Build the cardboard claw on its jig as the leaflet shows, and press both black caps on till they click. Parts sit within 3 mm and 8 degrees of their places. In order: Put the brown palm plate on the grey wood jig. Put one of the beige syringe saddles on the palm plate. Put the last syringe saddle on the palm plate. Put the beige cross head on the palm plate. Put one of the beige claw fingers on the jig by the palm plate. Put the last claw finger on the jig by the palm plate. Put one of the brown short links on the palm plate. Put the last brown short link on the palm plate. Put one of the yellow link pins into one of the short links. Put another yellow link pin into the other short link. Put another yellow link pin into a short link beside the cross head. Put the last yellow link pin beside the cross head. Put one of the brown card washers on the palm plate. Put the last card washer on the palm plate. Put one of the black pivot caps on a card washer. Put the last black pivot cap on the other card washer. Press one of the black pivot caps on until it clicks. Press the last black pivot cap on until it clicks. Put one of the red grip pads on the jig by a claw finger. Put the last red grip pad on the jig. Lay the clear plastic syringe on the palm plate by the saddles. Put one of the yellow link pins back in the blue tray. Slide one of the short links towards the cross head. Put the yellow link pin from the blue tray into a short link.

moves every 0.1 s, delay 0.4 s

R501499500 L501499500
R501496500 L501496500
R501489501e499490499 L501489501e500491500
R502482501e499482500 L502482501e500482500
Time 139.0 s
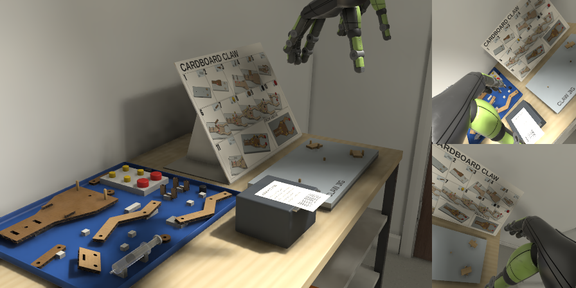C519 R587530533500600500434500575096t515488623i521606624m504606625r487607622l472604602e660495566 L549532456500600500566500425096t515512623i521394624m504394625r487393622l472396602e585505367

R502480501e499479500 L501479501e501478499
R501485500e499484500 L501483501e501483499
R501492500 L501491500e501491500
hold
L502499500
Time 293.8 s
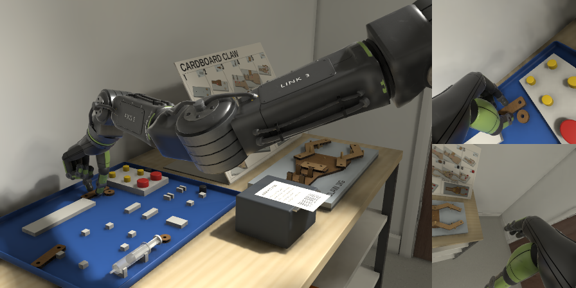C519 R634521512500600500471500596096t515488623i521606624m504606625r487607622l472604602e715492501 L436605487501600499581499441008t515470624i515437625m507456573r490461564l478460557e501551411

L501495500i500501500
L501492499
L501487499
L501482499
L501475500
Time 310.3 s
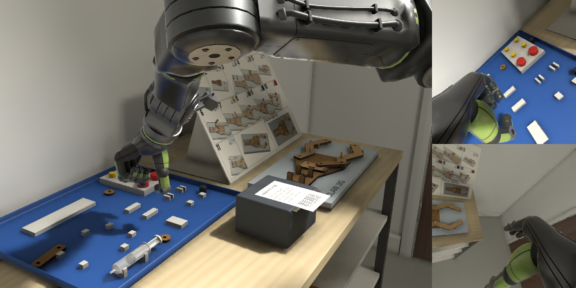C519 R634521511500600500471500596096t515488623i521606624m504606625r487607622l472604602e715492501 L467594457504600502576498435016t517475607i517431608m507456574r490459566l479461560e500507376

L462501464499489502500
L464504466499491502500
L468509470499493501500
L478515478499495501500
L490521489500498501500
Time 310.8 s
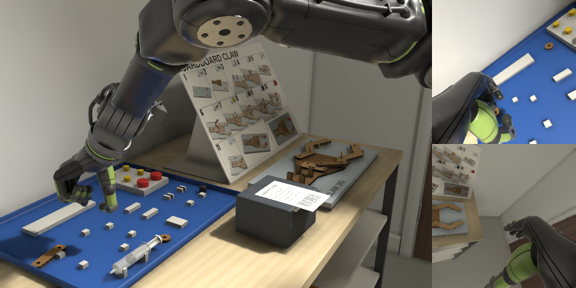C519 R634521511500600500471500596096t515488623i521606624m504606625r487607622l472604602e715492501 L445594437502600501588499452016t517475607i517431608m507456574r490459566l479461560e502502374

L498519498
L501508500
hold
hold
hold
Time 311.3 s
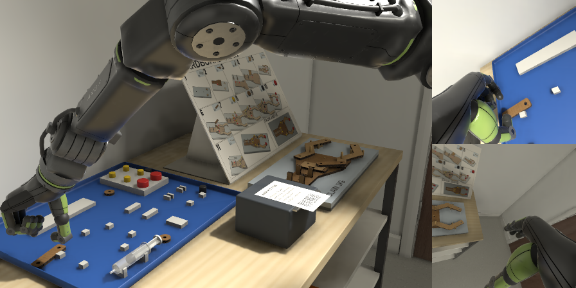C519 R634521511500600500471500596096t515488623i521606624m504606625r487607622l472604602e715492501 L430602424500600500593500462016t517475607i517431608m507456574r490459566l479461560e499507377

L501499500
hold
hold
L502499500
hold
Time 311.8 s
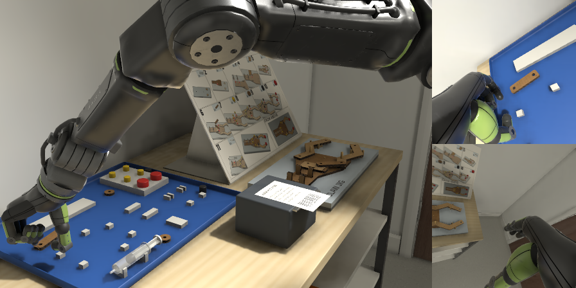C519 R634521511500600500471500596096t515488623i521606624m504606625r487607622l472604602e715492501 L430604424500600500593500462016t517475607i517431608m507456574r490459566l479461560e499508378

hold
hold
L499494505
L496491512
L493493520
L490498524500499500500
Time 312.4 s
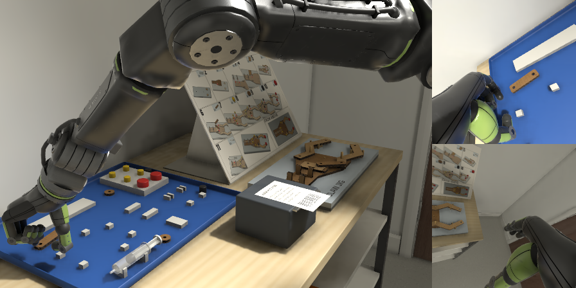C519 R634521511500600500471500596096t515488623i521606624m504606625r487607622l472604602e715492501 L430604424500600500593500462016t517475607i517431608m507456574r490459566l479461560e499508378

L491503522
L494507516
L498505507
hold
L501498499500500501500
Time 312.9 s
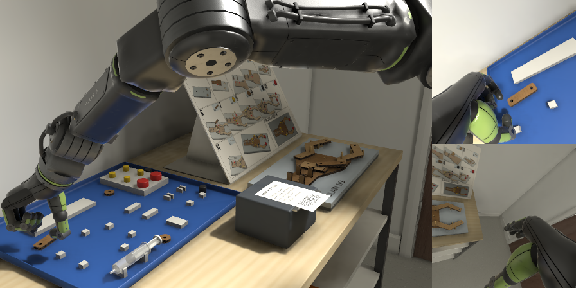C519 R634521511500600500471500596096t515488623i521606624m504606625r487607622l472604602e715492501 L427602432500600500593500463016t517475607i517431608m507456574r490459566l479461560e498512381

hold
hold
L502504500
L502508500
L502509500
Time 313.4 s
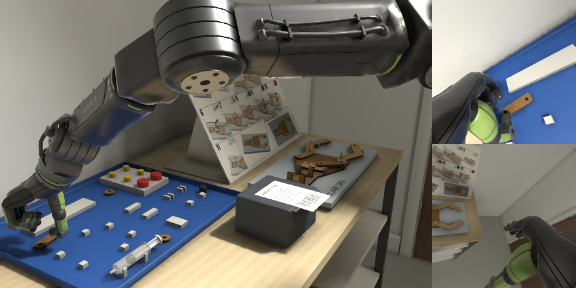C519 R634521512500600500471500596096t515488623i521606624m504606625r487607622l472604602e715492501 L425605436500600500593500463016t517475607i517431608m507456574r490459566l479461560e496516383

L501507499
L501505499
L501502500
L501500500
hold
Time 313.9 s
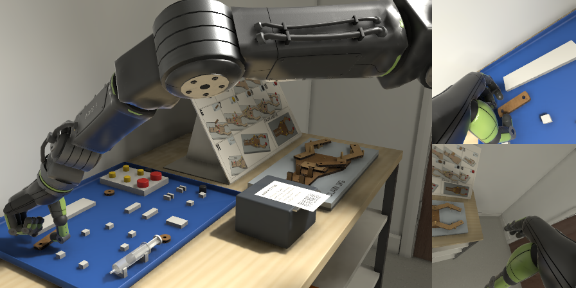C519 R634521512500600500471500596096t515488623i521606624m504606625r487607622l472604602e715492501 L425608436500600500593500463016t517475607i517431608m507456574r490459566l479461560e496518385

hold
hold
hold
L502498499
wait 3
Lt500495500i501506500
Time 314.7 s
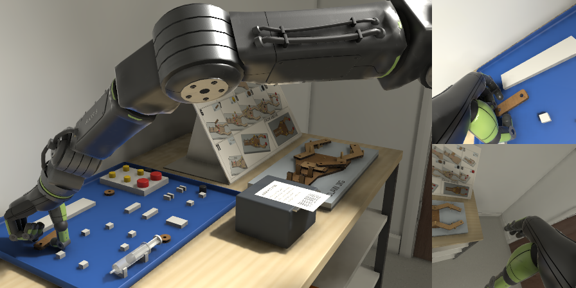C519 R634521512500600500471500596096t515488623i521606624m504606625r487607622l472604602e715492501 L425610436500600500593500463016t517475607i517431608m507456574r490459566l479461560e496519385

L501498500
Li501506500
Li500506500
Lt500499500i500506500
Lt500498499i500506499
Lt500500498i500502498r500500499
Lt501497498i501503497m500500497r500500497l500500498
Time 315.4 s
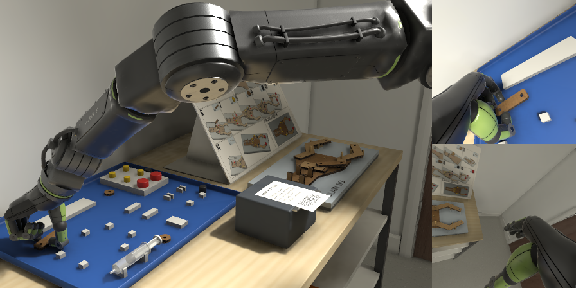C519 R634521512500600500471500596096t515488623i521606624m504606625r487607622l472604602e715492501 L425610436500600500593500463009t517471607i518437608m507456574r490459566l479461560e496519385

L502498500
L501496500t500496498i501505498m500500497r500500497l501500497
L501493499m500500497r500500497
L501490499t499497498m500500497l501500497
L501489500m500500497r500500497
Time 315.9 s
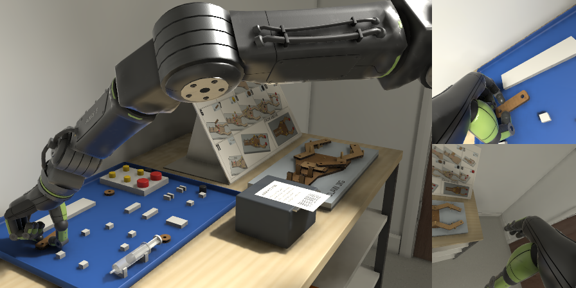C519 R634521512500600500471500596096t515488623i521606624m504606625r487607622l472604602e715492501 L425610436500600500593500463007t518470606i518440608m507456573r490459565l479461559e496519385

L501489500
L502492500m500500497r499499498l500499498
hold
L501498500
Lm500499499r500499498l500499499
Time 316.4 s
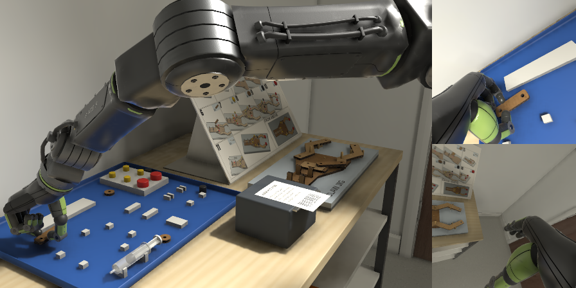C519 R634521511500600500471500596096t515488623i521606624m504606625r487607622l472604602e715492501 L425606436500600500593500463006t518469607i518439609m507456568r491460561l480461555e496517384

hold
L501492499
L501481500
L507474504500504500500
L518475511500509500500
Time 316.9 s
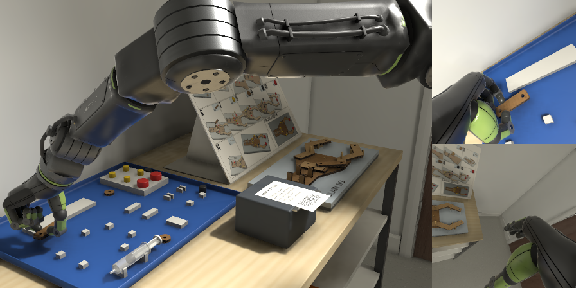C519 R634521512500600500471500596096t515488623i521606624m504606625r487607622l472604602e715492501 L425605436500600500593500463006t518469607i518439609m507456565r490459558l479460553e496516383

L525481517500513500500
L529489520500516500500
L530496521500517499500
L530498521500518499500
L530499521500518499500e501502497
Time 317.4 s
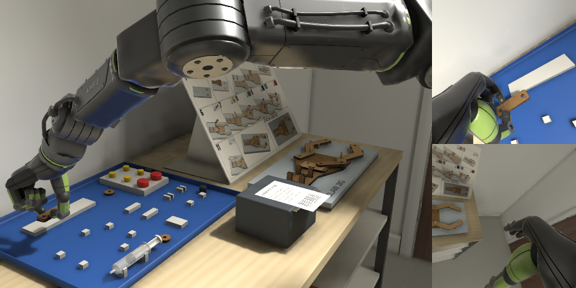C519 R634521511500600500471500596096t515488623i521606624m504606625r487607622l472604602e715492501 L429596438500600500590500457007t518469607i518439609m507455565r490458557l479459552e498511380

L531499521500517499500
L531499521500517499500
L531498520501518500500
L531499521501518500500
L530499521500517499500
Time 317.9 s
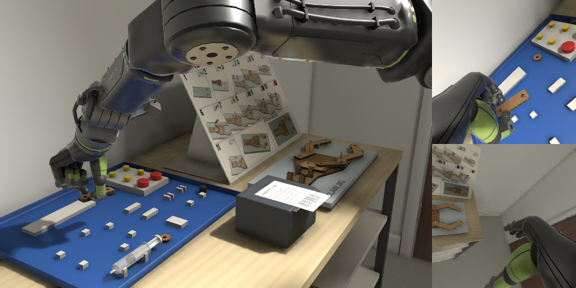C519 R634521512500600500471500596096t515488623i521606624m504606625r487607622l472604602e715492501 L444593449500600500572500430007t518469607i518439609m507455565r490458557l479459552e499508378

L530499521500517499500
L530499521500518499500
L530499521500518500500
L530498520500517500500
L530499520500517500500
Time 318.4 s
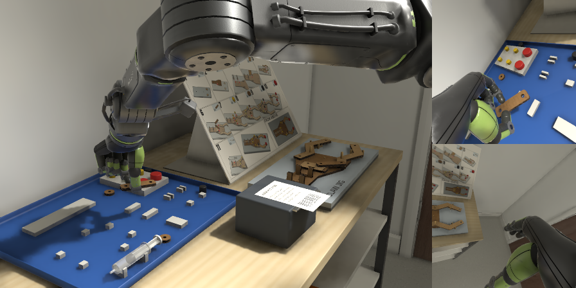C519 R634521511500600500471500596096t515488623i521606624m504606625r487607622l472604602e715492501 L461594461501600499544499410007t518469607i518439609m507455565r490458557l479459552e498510379

L530499521499517499500
L531499521499518499500
L530498521500518500500
L530499521500517500500
L530499520500517499500
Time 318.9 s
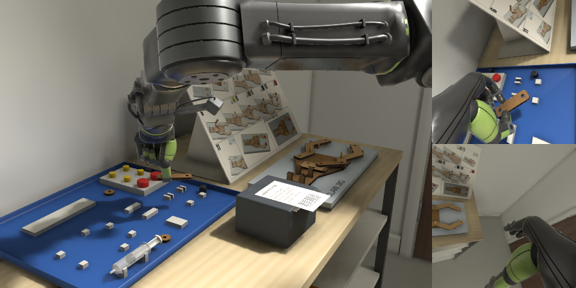C519 R634521512500600500471500596096t515488623i521606624m504606625r487607622l472604602e715492501 L477594473501600499511499401007t518469607i518439609m507455565r490458557l479459552e497515383

L530498520500517499500
L530499521500517500500
L530499521500518500500
L530499521499518500500e500515527
L530499521499517500500e501513529
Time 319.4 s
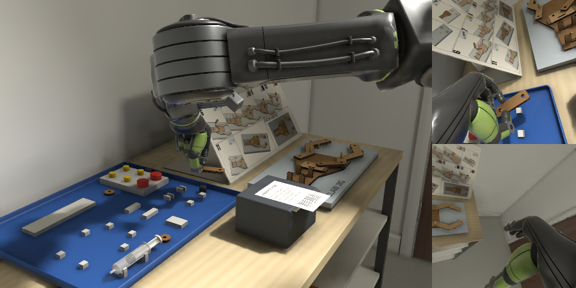C519 R634521512500600500471500596096t515488623i521606624m504606625r487607622l472604602e715492501 L494594484501600497477497403007t518469607i518439609m507455565r490458557l479459552e495524392

L530498520500517500500
L531499520500517500500
L531499520500517500500
L530499521500517500500
L530499521499518500500
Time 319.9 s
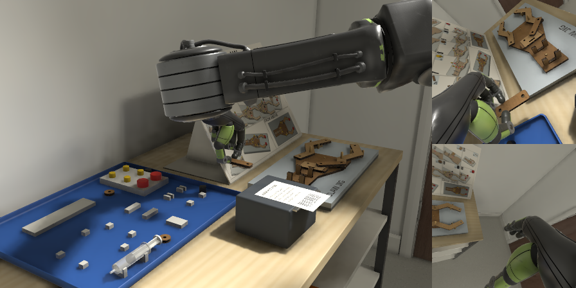C519 R634521512500600500471500596096t515488623i521606624m504606625r487607622l472604602e715492501 L510594496500600496446496416007t518469607i518439609m507455565r490458557l479459552e495532406

L530499520499518500500
L530499520500517500500
L530499520500517501500
L531499520500517501500
L531500521500517500500e520501539
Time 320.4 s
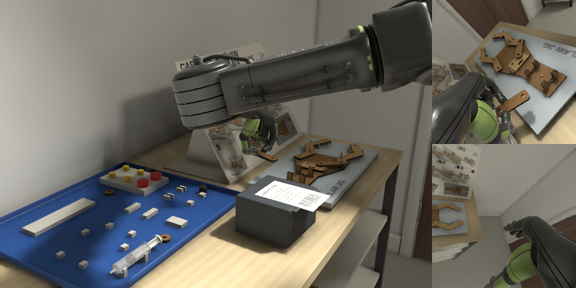C519 R634521512500600500471500596096t515488623i521606624m504606625r487607622l472604602e715492501 L527594508499600495421496439007t518469607i518439609m507455565r490458557l479459552e499540424

L531501522500515500500
L528504519500511501500
L522509514500506501500
L513511508
L505512502
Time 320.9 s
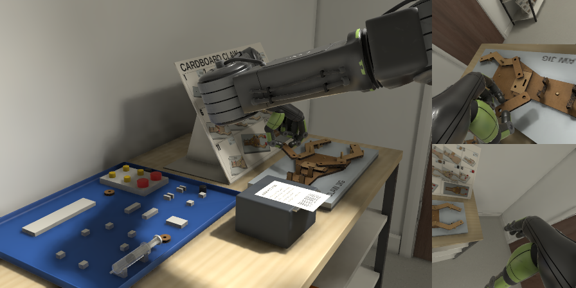C519 R634521512500600500471500596096t515488623i521606624m504606625r487607622l472604602e715492501 L543594519496600495405495469006t518469607i518439609m507455565r490458557l479459552e508544444

L501509499
hold
hold
L500499499
hold
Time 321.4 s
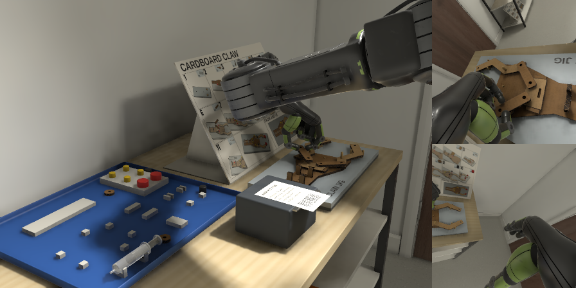C519 R635521512500600500471500596096t515488623i521606624m504606625r487607622l472604602e715492501 L553599526495600495402494479007t518469607i518439609m507455565r490458557l479459552e517546454

hold
hold
L499499499
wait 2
Lt499498499i501507497r500499500
hold
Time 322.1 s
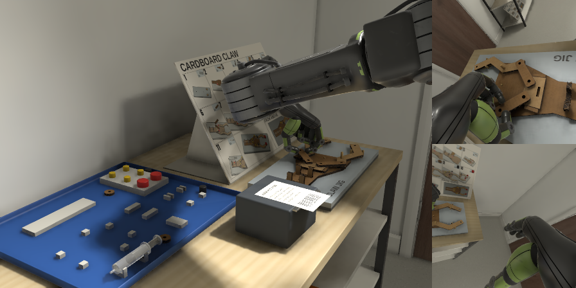C519 R634521512500600500471500596096t515488623i521606624m504606625r487607622l472604602e715492501 L553601526495600495402494479007t518469607i518439609m507455565r490458557l479459552e517547454

L500500498499500499500
L500500498496500496500
L501501498493500494500
L501502499495500495500
L501503499498500498500
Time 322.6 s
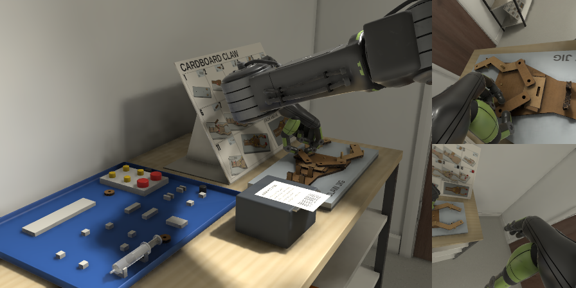C519 R634521512500600500471500596096t515488623i521606624m504606625r487607622l472604602e715492501 L553601526495600495402494479007t518469608i518440609m507455565r490457557l479459552e517547454

hold
hold
hold
hold
L500500500
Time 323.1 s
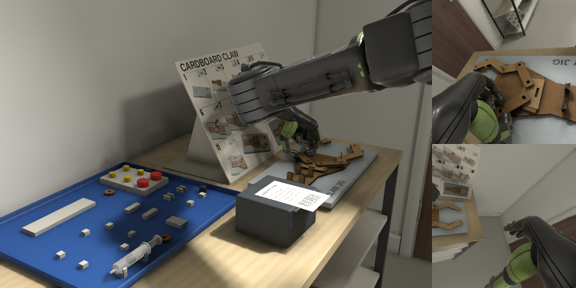C519 R634521512500600500471500596096t515488623i521606624m504606625r487607622l472604602e715492501 L553602526502599487402500479007t518470608i518440609m507455565r490457557l479459552e520548456

L501500500
L501500500
hold
hold
Li501505497
Lt500499499i501503499
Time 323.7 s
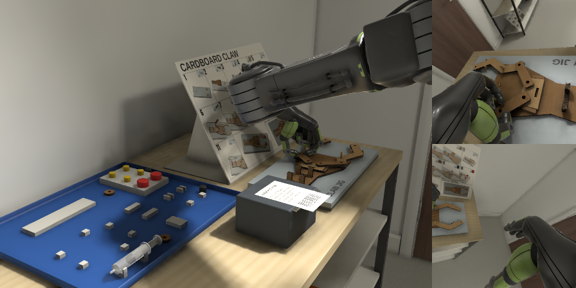C519 R635521512500600500471500596096t515488623i521606624m504606625r487607622l472604602e715492501 L553602526502599487402499479007t517470608i518440609m507455565r490457557l479459552e520548456

Lt500501500i500499500
Lt500503500i500498500
Lt499505501i499495500
Lt499508501i499491500m500501503r500500502l500500502
Lt500503499i499493499m500501505r500502503l500501504
L500498499t500500498m500500506r500501503l500501503
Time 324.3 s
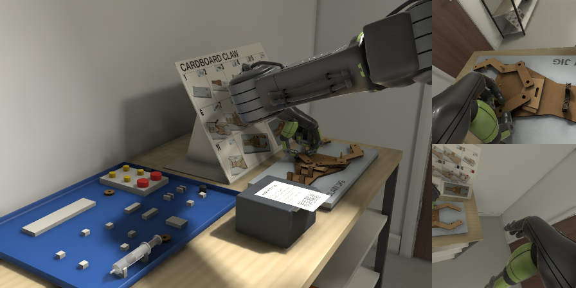C519 R634521512500600500471500596096t515488623i521606624m504606625r487607622l472604602e715492501 L553602526502599487402499479007t518470607i518440609m507455565r490457557l479459552e520548457

Lm500500506r500503504
L500497499l500500502
L500496499r500501503
L500492499m500500501r500500502
L501488499l500500502
